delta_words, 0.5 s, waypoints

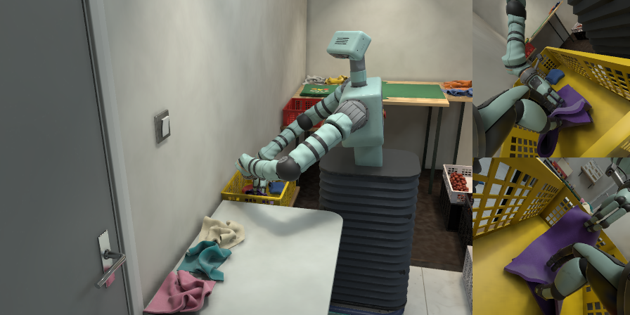R 93 965 1952, -1 100 -4, -29 -4 -96, 36, tips 13 15 105, 18 63 105, 3 63 105. L 58 876 1838, 2 100 4, -29 4 -96, 4, tips 13 -31 105, 18 -47 105, 4 -48 106. Base. Camera 997, -1 36 93, 100 3 0

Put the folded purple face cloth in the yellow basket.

R right 1 up 8 away 2 tipaway 0 close 1t500501500i500501500m500500500 L right 0 close 4t502479491i499512495m500508497
